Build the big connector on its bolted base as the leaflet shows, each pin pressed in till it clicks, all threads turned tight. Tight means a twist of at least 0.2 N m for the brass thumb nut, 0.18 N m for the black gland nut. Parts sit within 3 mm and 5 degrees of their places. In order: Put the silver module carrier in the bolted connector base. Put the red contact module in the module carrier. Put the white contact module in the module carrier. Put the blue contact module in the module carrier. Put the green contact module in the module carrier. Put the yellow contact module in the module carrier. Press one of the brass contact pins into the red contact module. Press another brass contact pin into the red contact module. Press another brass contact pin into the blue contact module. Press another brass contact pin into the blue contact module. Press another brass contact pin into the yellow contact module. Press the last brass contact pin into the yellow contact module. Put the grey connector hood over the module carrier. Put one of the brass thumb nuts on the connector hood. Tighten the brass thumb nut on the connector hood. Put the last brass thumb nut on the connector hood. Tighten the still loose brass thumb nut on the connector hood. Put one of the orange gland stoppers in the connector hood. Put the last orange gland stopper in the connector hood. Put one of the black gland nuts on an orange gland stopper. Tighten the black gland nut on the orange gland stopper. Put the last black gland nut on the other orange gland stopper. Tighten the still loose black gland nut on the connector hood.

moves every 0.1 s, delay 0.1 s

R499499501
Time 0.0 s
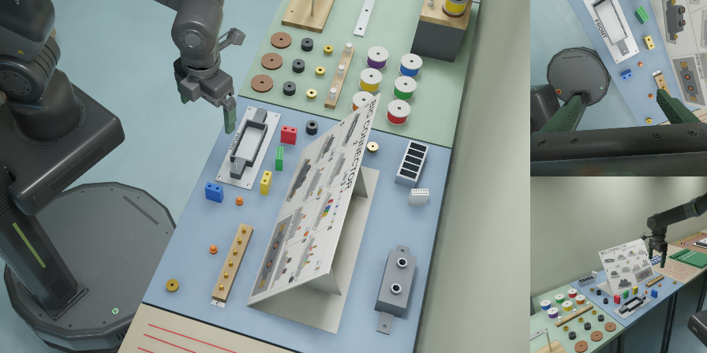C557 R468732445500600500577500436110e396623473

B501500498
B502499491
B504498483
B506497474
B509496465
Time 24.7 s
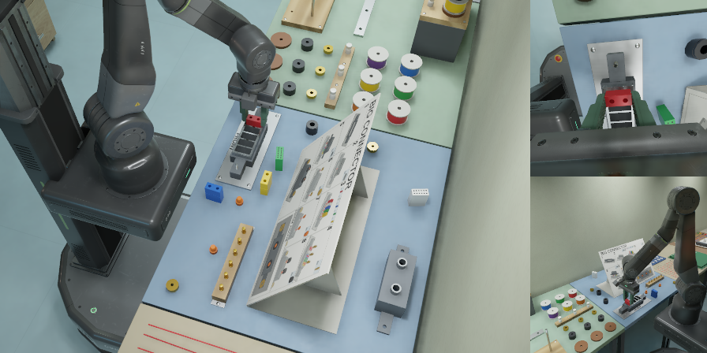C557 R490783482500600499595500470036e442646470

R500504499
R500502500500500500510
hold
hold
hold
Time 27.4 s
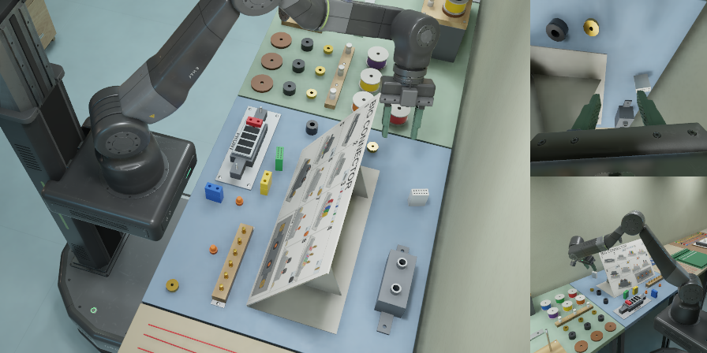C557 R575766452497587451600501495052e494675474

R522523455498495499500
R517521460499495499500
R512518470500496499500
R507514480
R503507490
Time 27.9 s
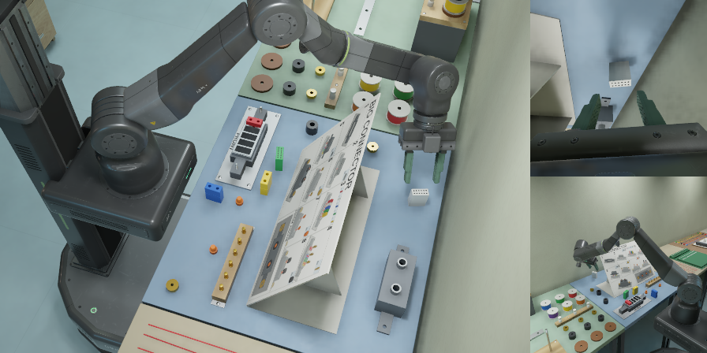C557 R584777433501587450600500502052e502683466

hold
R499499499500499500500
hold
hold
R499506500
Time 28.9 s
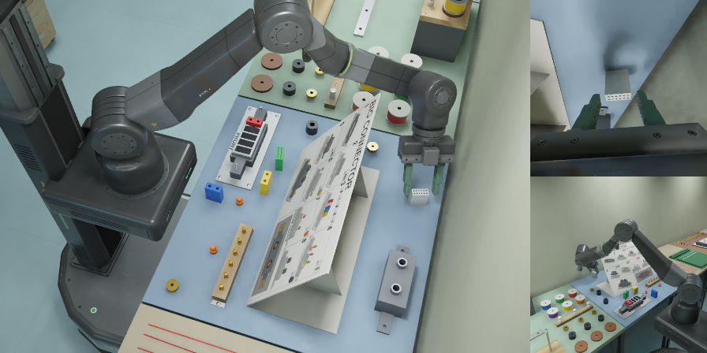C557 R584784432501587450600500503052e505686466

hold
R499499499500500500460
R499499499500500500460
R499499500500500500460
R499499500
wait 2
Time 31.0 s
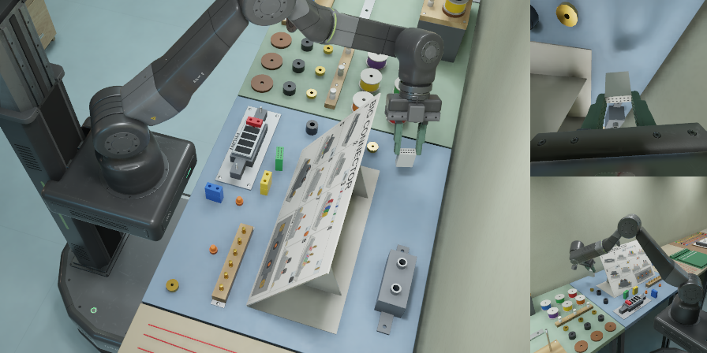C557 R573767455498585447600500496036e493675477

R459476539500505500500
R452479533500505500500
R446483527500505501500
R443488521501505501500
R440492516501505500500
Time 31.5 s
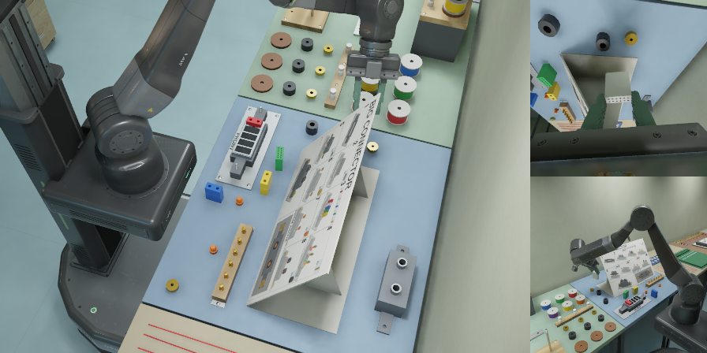C557 R547757472494585447599500488036e474662482

R438495511502505500500
R437498508502505500500
R437502505502505501500
R437506503501505501500
R438510502501505500500
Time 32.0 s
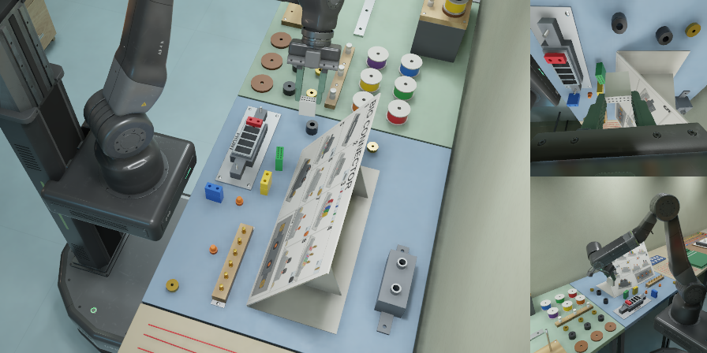C557 R514757476490586450598500479036e453651478

R441514501501505500500
R449517500501505501500
R460519500501505501500
R473519501501504500500
R484518500500503500500
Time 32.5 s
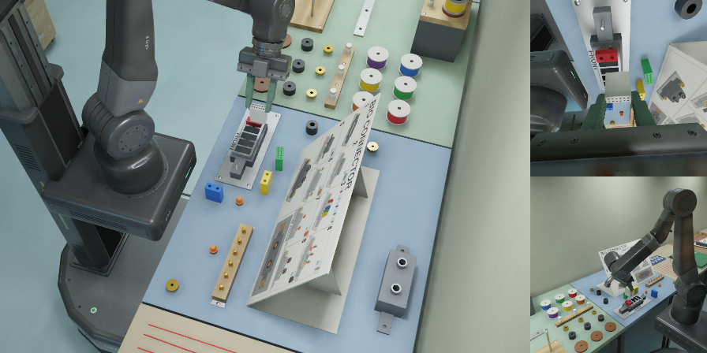C557 R490766477486587452596500471036e443648477

R492516499
R498514499
R500508499
hold
hold
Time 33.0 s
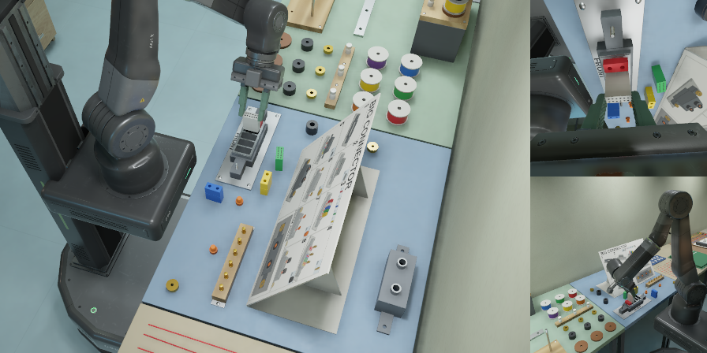C557 R488772477485586452595500470036e446649480

R499500500
R500502500
R500503500
R500504499
R500505499
R500506499
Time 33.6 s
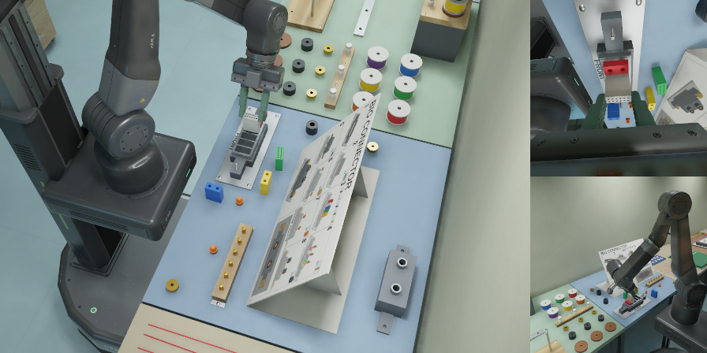C557 R488774477485586452595500470036e447650481

R499506499
R499505499
R500505500
R500505500
R499505499
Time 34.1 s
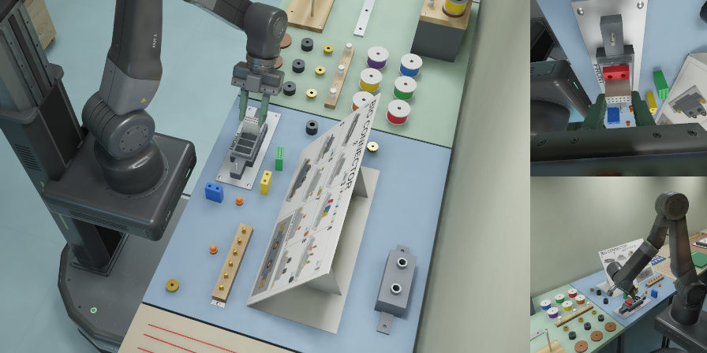C557 R489777477485586452595500470036e450651483

R499505499
R500506499
R500506499
R499505499
R499505499
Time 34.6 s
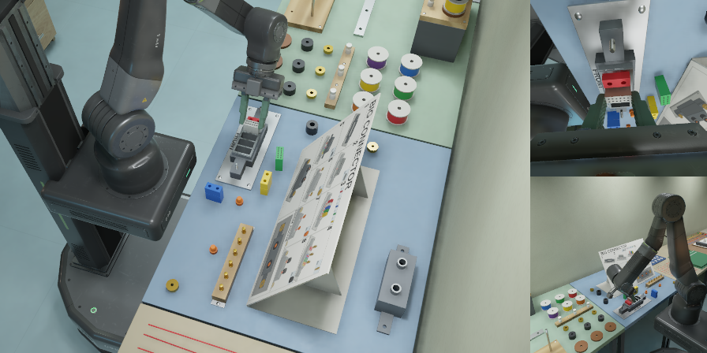C557 R488780477485586452595500470036e452652485

R500505500
R500505500
R500504499
R499502499
R499501499500500500510
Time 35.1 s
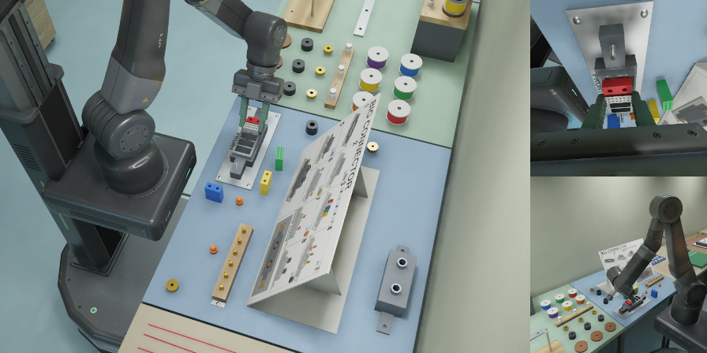C557 R488783477485586452595500470036e453653486

hold
hold
R500500499
hold
hold
R499488498501500500500
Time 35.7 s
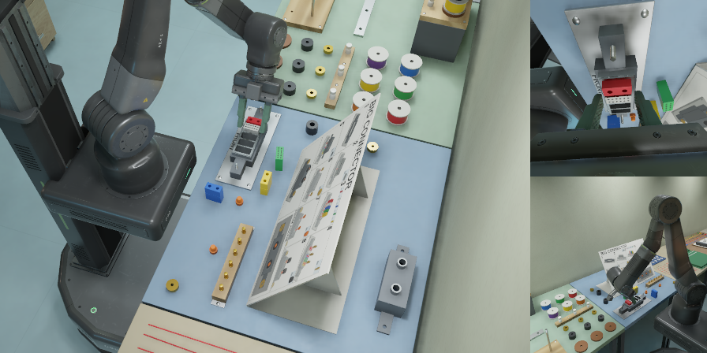C557 R488783477485586452595500470046e454654487

R497476494503500499500
R489470480508500497500
R482472466513501496506
R477479455515501495500
R475488450515501495500
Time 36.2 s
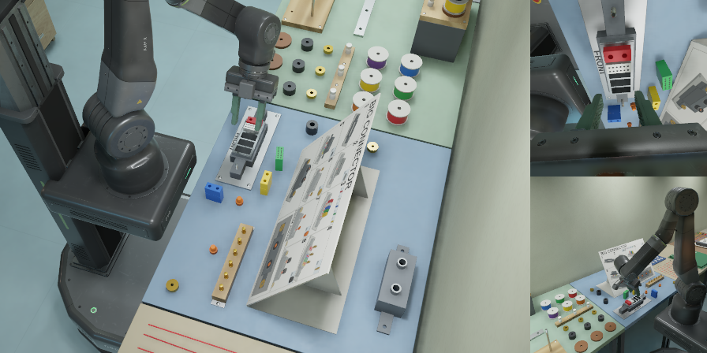C557 R483771466489593465595500469046e433644464

R474497449514501495500
R475504450513501495500
R478511455513501495500
R481517462513501495500
R488520474510500497500
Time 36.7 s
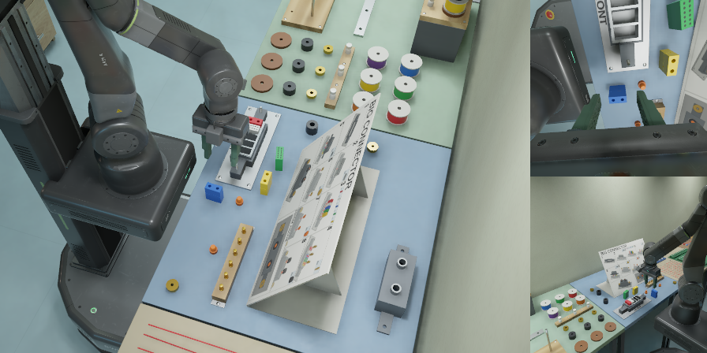C557 R471772441497600492595500467052e415643455

R493519485506500498500
R498512494
hold
R500500500
hold
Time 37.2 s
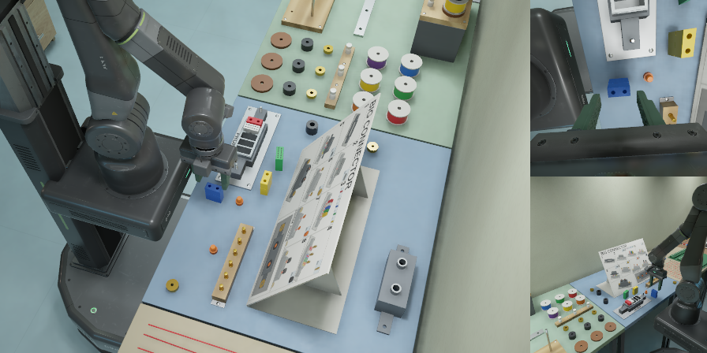C557 R468778435500600500594500467052e421643455

hold
hold
R501501500
hold
R501500501
hold
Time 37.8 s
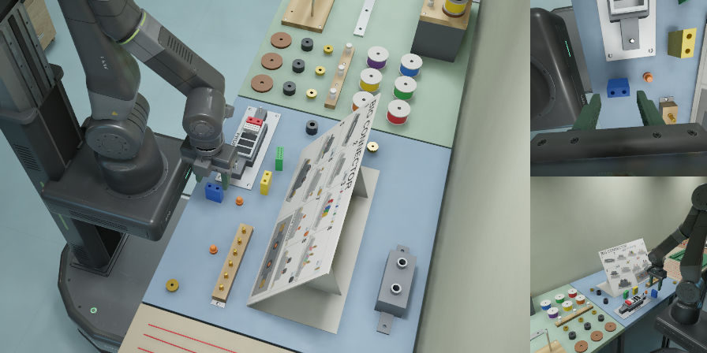C557 R468779435500600500594500467052e421643455

R500500500
hold
R500504500
R500510500
R500515500
R500516499
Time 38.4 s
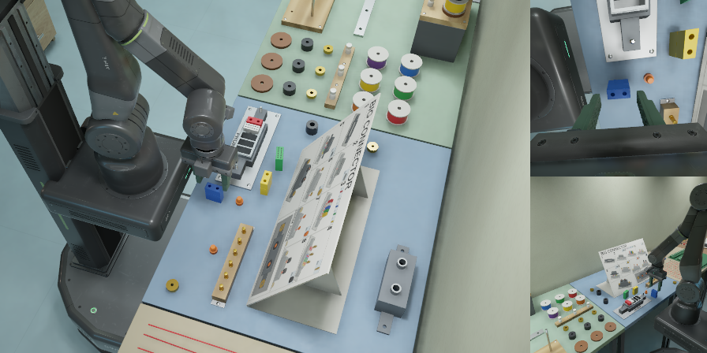C557 R468781435500600500594500467052e428643454

R500512500
R499506500
R499501500
hold
R501499500500500500460
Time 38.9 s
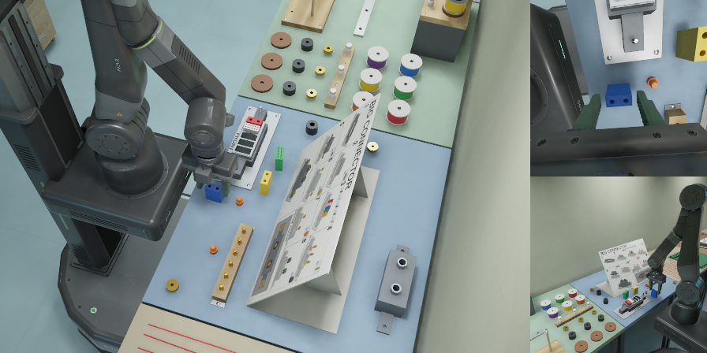C557 R468786435500600500594500467052e433644454

R501500500501500500460
R500500500501500500460
hold
R499500500499500500460
R500500500499500500490
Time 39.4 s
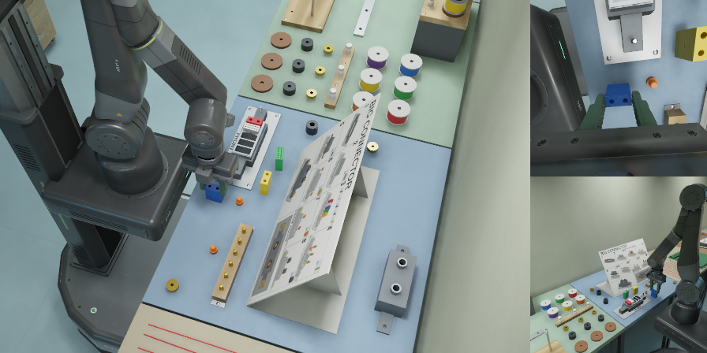C557 R468786435500600500594500467036e433644454

R500500500500500500490
R500500500500500500490
hold
hold
hold
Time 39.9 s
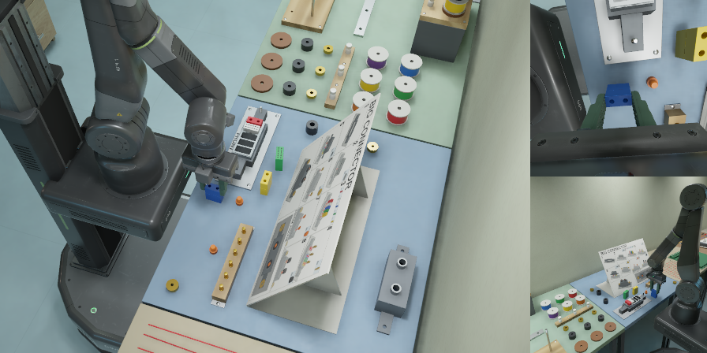C557 R468786435500600500594500467036e433644454

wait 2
R504486507
R509472515
R514463528
R521461540
R526466549500499500500
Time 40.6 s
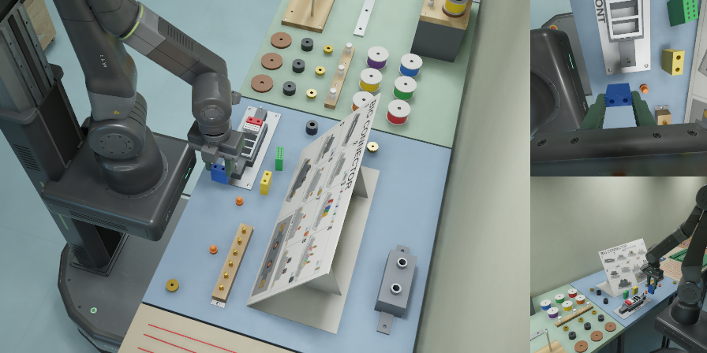C557 R473774444500600499594500467036e419643455

R528476552
R526490550501498501500
R522502544
R516512532501499500500
R510517519
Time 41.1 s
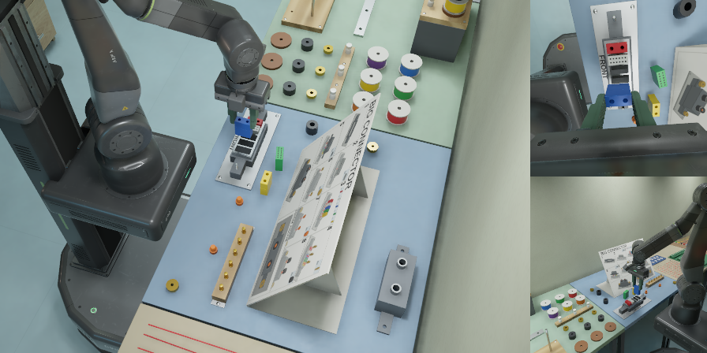C557 R486767470500600499595500469036e423643457

R505518508
R501516502
R500509500
hold
hold
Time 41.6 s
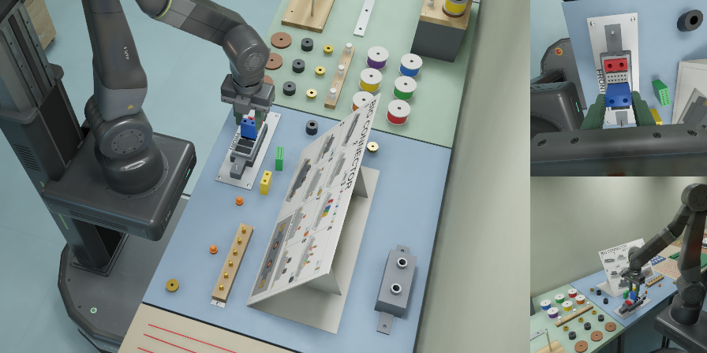C557 R487773472500600499595500470036e430643461

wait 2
R499501500
R499503499501500500500
R500504499
R500505500
R499505500
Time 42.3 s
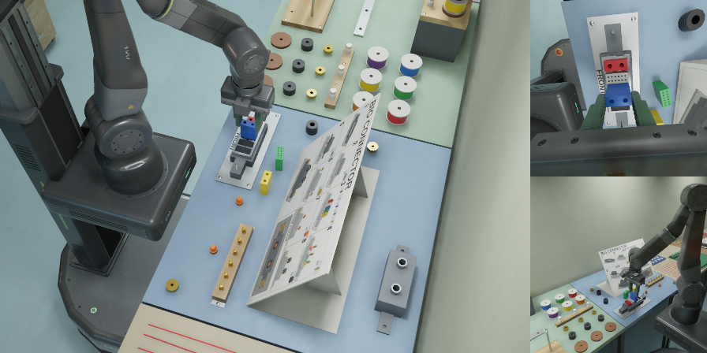C557 R487775472500600500595500470036e431644462

R499505499
R500506499
R500506500
R500505500
R500505500
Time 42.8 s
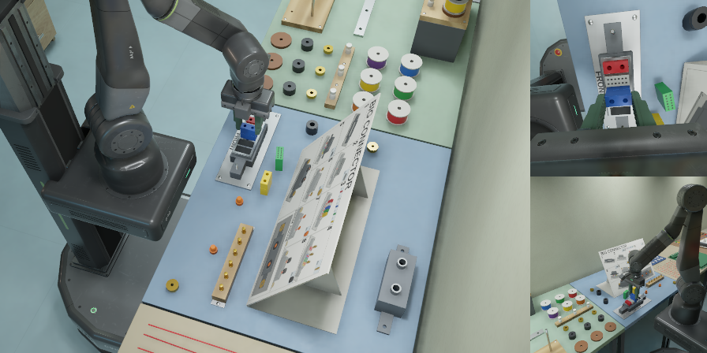C557 R487778472500600500595500470036e435644463

R500505500
R500506500
R500506499
R500505499
R499505500
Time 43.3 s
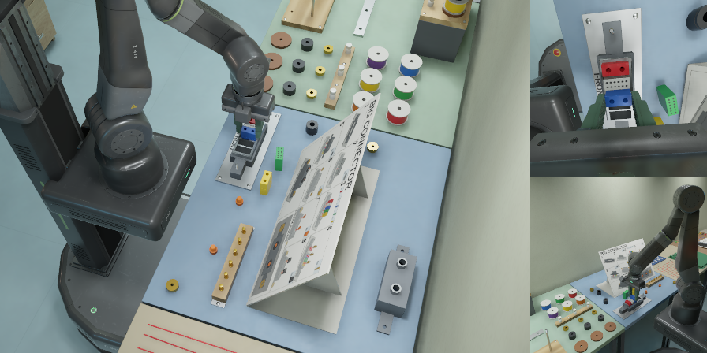C557 R487781472500600500595500470036e438645465

R499505500
R500506499
R500506499
hold
R499501500500500500510
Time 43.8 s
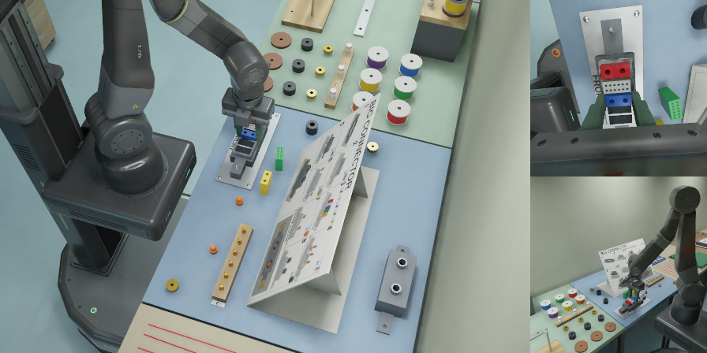C557 R487784472500600500595500470036e441646467

hold
hold
hold
hold
hold
R501489499500503500500
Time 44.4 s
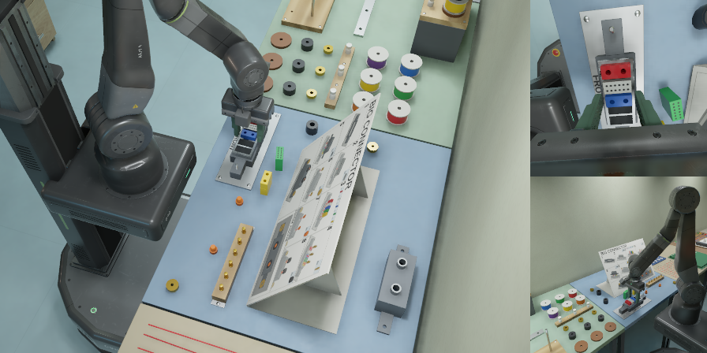C557 R487784472500600500595500470046e441646467

R503478498500508500500
R506476494500519499500
R512480491500531500506
R517485487500537500500
R521489484500538500500
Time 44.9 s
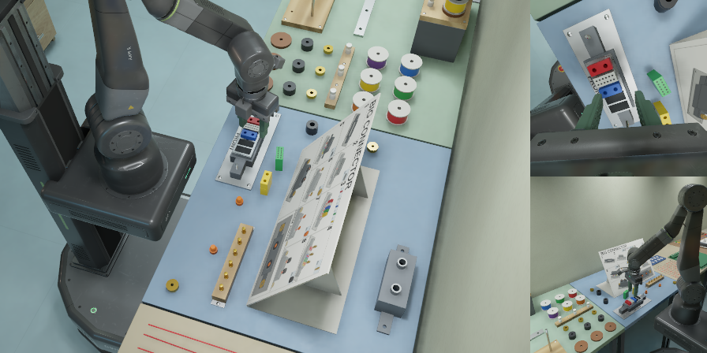C557 R492774469500600500575500433046e434644461

R523495483500538500500
R524500483500539500500
R521505485500538500500
R517509487500537500500
R511513491500530500500
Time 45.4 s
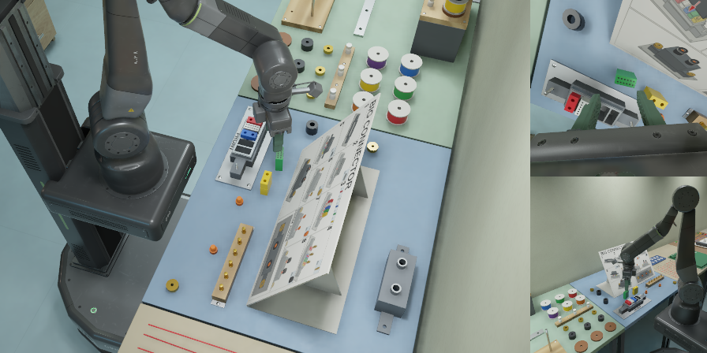C557 R503774461500600501520501402052e441645461

R506514495499521500500
R502508498499511500500
hold
hold
hold
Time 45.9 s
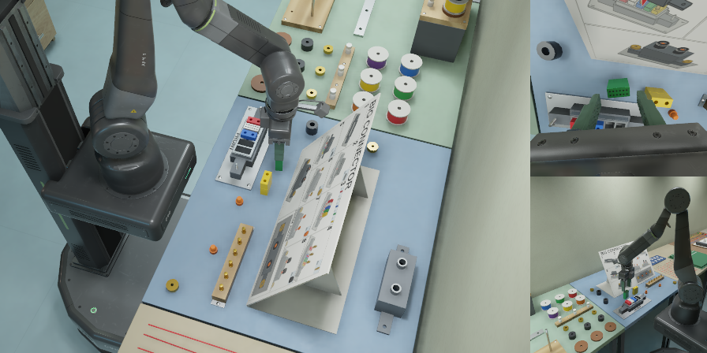C557 R505778459500600500493500400052e448647462

hold
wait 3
R499507499
R498514500
R499516500
R500514500
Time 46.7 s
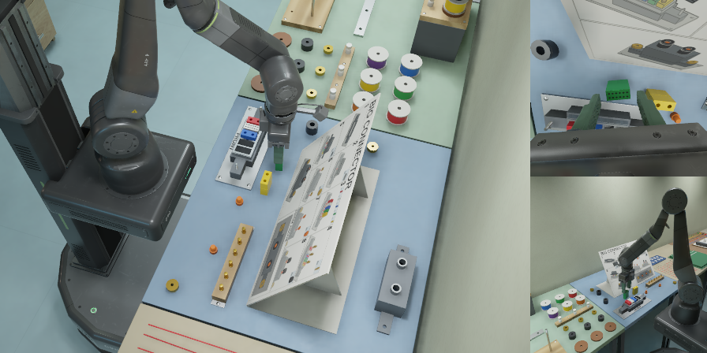C557 R505783459500600500493500400052e453648463

R500509499
hold
R499499500
R499499500500500500460
R499500500500500500460
